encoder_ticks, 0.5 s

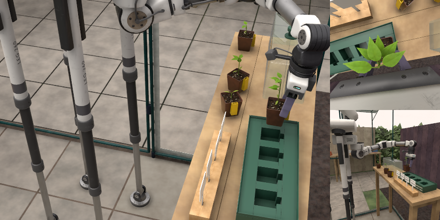R joints -37 101 88 90 71 97 116, 750 -88 144, -16 -2 -99, -17 99 1, 56. Torso joints 634. Base. Camera 891 -1147 958, -33 70 -63, 90 43 0
1626,3199,3049,3071,2851,3146,3370,56,634,0,0,2048

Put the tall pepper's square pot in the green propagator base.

1648,3184,3065,3070,2858,3125,3321,51,634,0,0,2048
